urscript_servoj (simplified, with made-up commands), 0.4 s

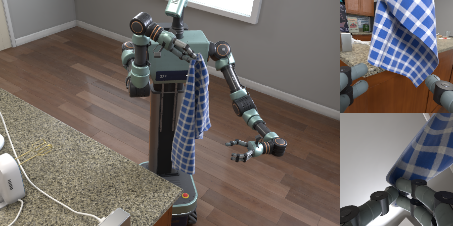R joints 83 -1 92 -123 110 34, 564 -41 1497, 46 80 -38, -70 6 -71, 0, tips 0 -6 146, 12 8 147, -12 6 147. L joints 34 20 53 106 -102 -2, 574 187 1017, 0 -100 0, -100 0 0, 70, tips 0 44 145, 12 -43 147, -12 -43 147. Torso joints 739. Camera 1742 -362 2061, -81 17 -56, 17 98 6
right: servoj([1.4408, -0.0260, 1.6084, -2.1531, 1.9137, 0.5997])
right: rq_move(255)
right: set_thumb([0.000, -0.006, 0.146])
right: set_index([0.012, 0.008, 0.147])
right: set_middle([-0.012, 0.006, 0.147])
left: servoj([0.5965, 0.3480, 0.9177, 1.8522, -1.7762, -0.0312])
left: rq_move(114)
left: set_thumb([0.000, 0.044, 0.145])
left: set_index([0.012, -0.043, 0.147])
left: set_middle([-0.012, -0.043, 0.147])
set_torso([0.739])

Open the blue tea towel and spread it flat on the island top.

right: set_thumb([0.000, 0.004, 0.141])
right: set_index([0.012, -0.001, 0.144])
right: set_middle([-0.012, -0.003, 0.143])
left: rq_move(113)
